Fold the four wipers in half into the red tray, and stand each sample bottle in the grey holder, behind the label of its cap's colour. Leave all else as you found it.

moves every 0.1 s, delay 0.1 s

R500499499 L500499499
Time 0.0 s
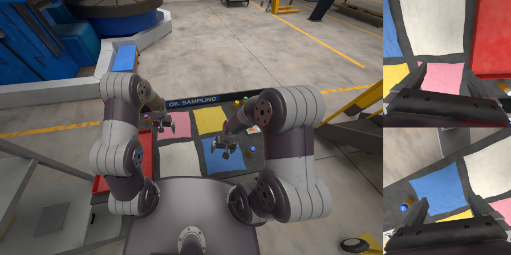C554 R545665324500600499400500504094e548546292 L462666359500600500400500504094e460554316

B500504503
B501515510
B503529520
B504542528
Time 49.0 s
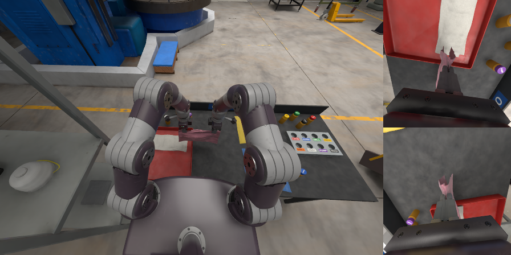C554 R538671359499600500495500400003e543561314 L490671362500600500505500600003e476560318

hold
hold
hold
hold
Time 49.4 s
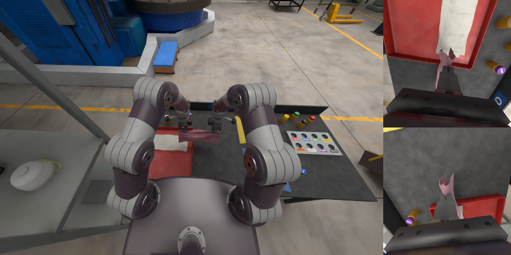C554 R538671360500600500495500400003e544561315 L491671362500600500505500600003e477560319

R500499499500500500500 L500499499500500500500
hold
hold
hold
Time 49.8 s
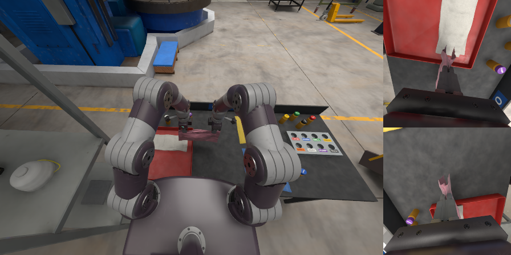C554 R538671360500600500495500400003e544561314 L491671362500600500505500600003e477560319

R494498501501500500500 L493499501501500500500
R487498504502500500500 L487498504502500500500
R479498507503500499500 L480497507503500500500
R474497509503500499500 L475498509503500500500
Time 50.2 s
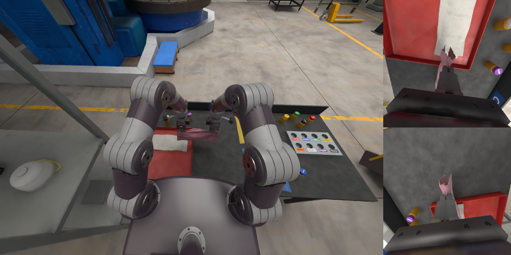C554 R531670362500600503494503400003e541561314 L485670364501600503505497600003e473560319

R471497510504500500500 L472498511504500500500
R469498511504500500500 L471498512504500500500
R469499511504500500500 L471499512504500500500
R469499511505499500500 L471499512504500500500
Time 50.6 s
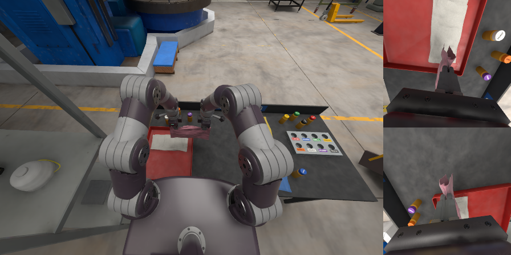C554 R519670367501600508494509401003e534563315 L472670370502600508505491599002e467559320

R469499512505499500500 L471500512504500501500
R468500512504500500500 L470500513505500501500
R469501512504500501500 L469501513505500501500
R470501513504500501500 L470501513504499502500
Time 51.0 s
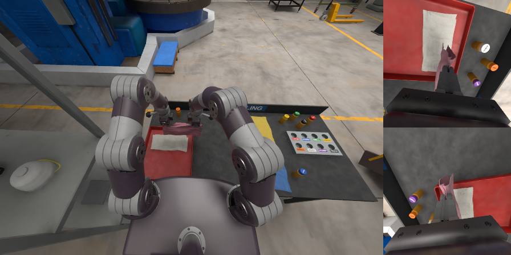C554 R507670372501599513495513401003e527567316 L461670375501599514506486599002e459560322

R470502513505500500500 L471502513504499502500
R472503513505500500500 L472503514505500502500
R474504514505500500500 L474504514505500502500
R476506514504500500500 L476506513504500502500
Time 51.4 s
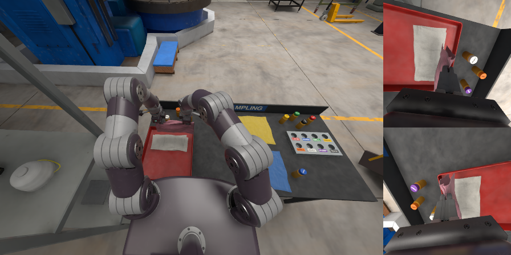C554 R493672379502598520495520402003e520574318 L447672382499598520506480598002e453563324

R479510513504500501500 L479510513504500502500
R483515511504500501500 L483514512504500502500
R487515510504499500500 L487514509504500502500
R491512507503499500500 L491511507
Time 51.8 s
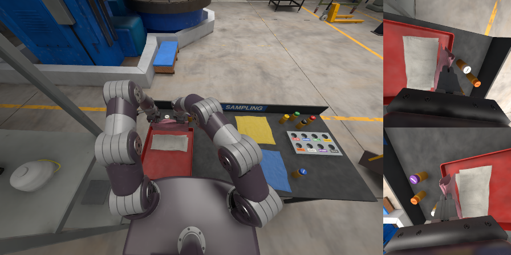C554 R486679384502597525495525403003e515583320 L440679386496597525506475597002e449569327

R496506503 L496506503502500501500
L499501500
hold
hold
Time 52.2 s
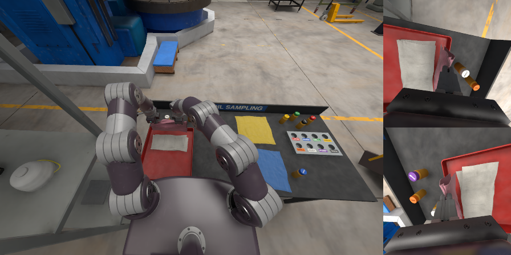C554 R485680385501597525495526403003e514585321 L439680387496596526507474596002e448571328

hold
hold
L502499499
R502499499 L502498499
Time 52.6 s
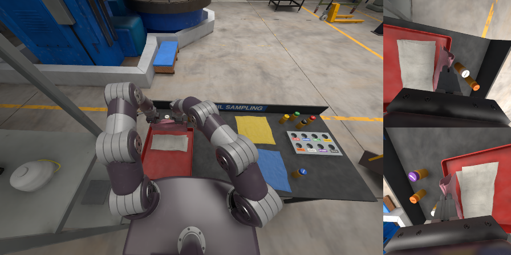C554 R485680385501597525495525403003e514585321 L439680387496596526507474596002e449571328

hold
hold
L501499499
hold
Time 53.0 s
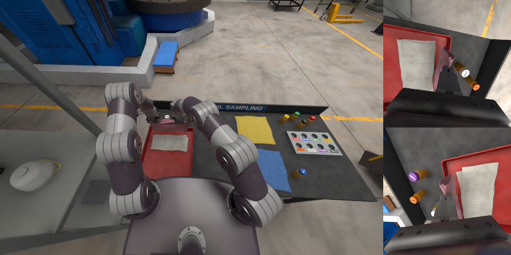C554 R485680385501597525495525403003e514585321 L439680387496596526507474596002e449571328

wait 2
R501503498 L501503498
R501507497 L501507498
R500511496501500500500 L500511497
R500513495 L500512495
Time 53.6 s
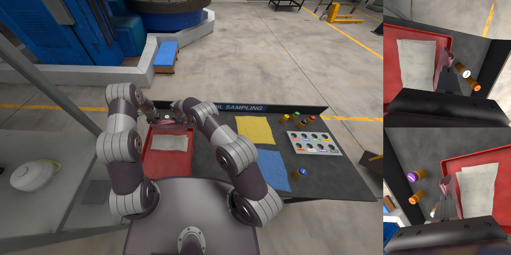C554 R485682385501597526495526403003e513586321 L439682387496596526507474596002e448573329

R500514493 L500513493
R500513492501500500500 L500513491501500500500
R501512490 L500513489
R501511488502500500500 L500511488502500500500
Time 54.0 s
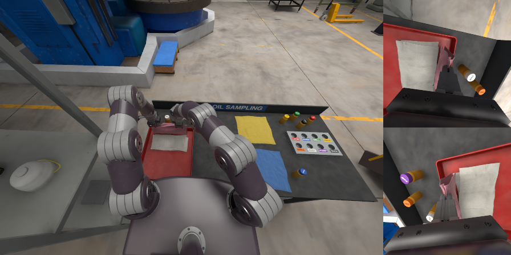C554 R485689381502596526495527404003e512589321 L439689384496596527507474596002e448576330

R500511486503500500500 L501510487503500501500
R500511485 L500510486503500501500
R500510486502500500500 L500510486502500501500
R500510487502500500500 L500510486502500501500
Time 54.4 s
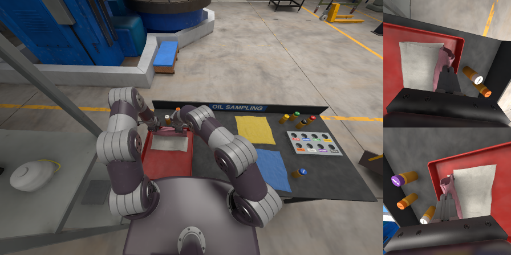C554 R484694376502595530495530405003e511590318 L439694378495595530507470595002e447577330

R500511487503500500500 L500511486502500501500
R500511487 L500511487503500501500
R500510486502500500500 L500510487503500501500
R500510486503500500500 L500510486503500501500
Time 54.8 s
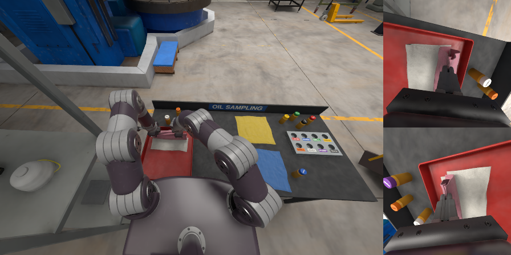C554 R484699371502595532495532406003e510591316 L438699374494594533507467594002e447580330

R501510486503500500500 L499510486503500501500
R501510487503500500500 L499510486502500501500
R500510487 L500510486502500501500
R500511486502500500500 L500510486503500501500
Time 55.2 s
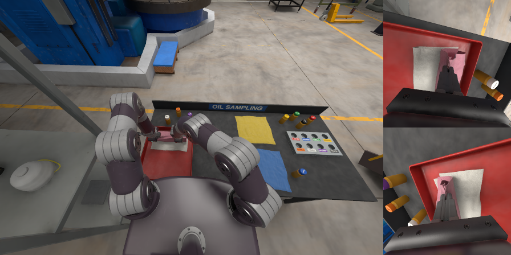C554 R484704366502593536495536407003e509595312 L438704368493593536508464593002e446583330

R500510486503500500500 L500509487503500501500
R500509486503500500500 L500509486503501501500
R500509486503500500500 L500509486
R500509486 L500509486502500501500
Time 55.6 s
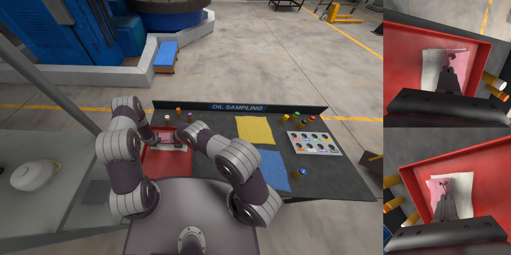C554 R483709360502592540495540409003e509599307 L438709362492591540509461591002e445587330

R500509486502500500500 L500508486502500502500
R501507488 L500507487502500502500
R501506489501500500500 L500506489502500501500
R501505491501500500500 L500504492
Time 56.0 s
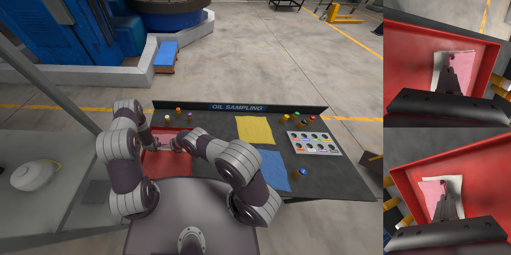C554 R483712355502591542495542409003e509602303 L438713357491590542510458590002e444591330

R500502495 L500502495
hold
L501499499
hold
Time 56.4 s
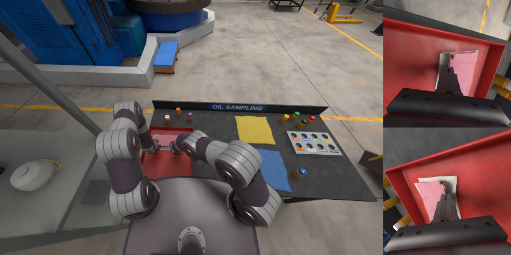C554 R483713354502591542495542410003e509603302 L437713356491590543510458590002e444592330

R501499499500500500523 L501498499500500500524
hold
hold
hold
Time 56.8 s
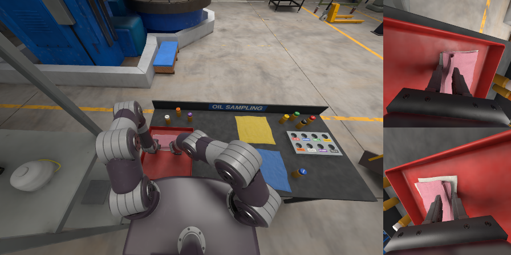C554 R483713353503591542495542410026e509603302 L437713356491590543510458590026e444592330

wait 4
R501497495 L500497496
R501494491 L500494492501500501500
R501490488 L500490489
R501487487 L500487488500500501500
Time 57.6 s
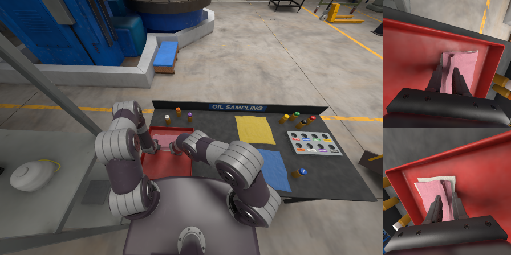C554 R483712351502591542495542410026e509600300 L437712354490590543510458590026e443590328

R501485489499500500500 L500485490499500501500
R501484492498500500500 L500483492498500500500
R500482495496500501500 L501482494496500499500
R500481495495500501500 L501481494495499499500
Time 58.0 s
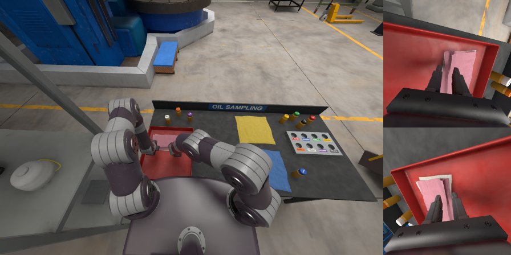C554 R483705347502591541495541409026e509593299 L437705350490590541510460591026e443583326

R501483496495500500500 L501483496495499499500
R501487497496500500500 L501488497496500499500
R501493498 L501493498498500499500
hold
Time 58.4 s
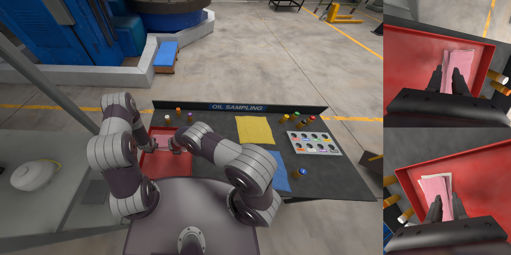C554 R483699346501594535495535406026e509586300 L437699349491593535509465593026e444576324

hold
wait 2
L500499500
Le497499517
Le497499519
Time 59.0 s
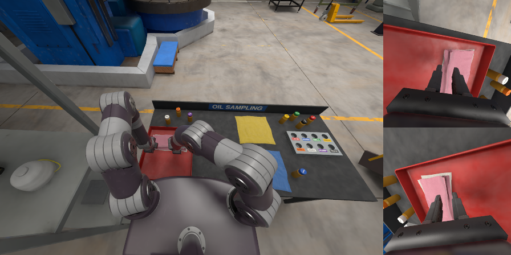C554 R483699346501594535495535406026e509586300 L437699349491593535509465593026e443576324

hold
hold
R508496501498500500520 L507495500497500499519
R516492502495500500500 L514491501495499498500
R524488503493500500500 L522488502493499496500
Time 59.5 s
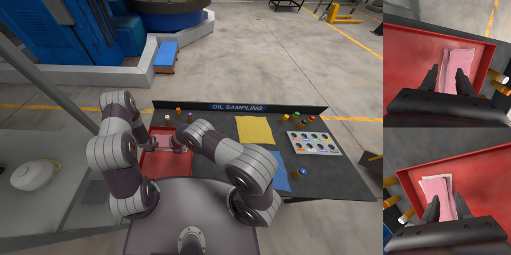C554 R486697347501595531495531405046e511583302 L440697349493595532508469595045e446574324

R530487503491500500500 L527488503491499495500
R534490503491500500500 L531490503490500496500
R537494503491500500500 L534493503490500497500
R538496502491500500500 L537495502491500498500
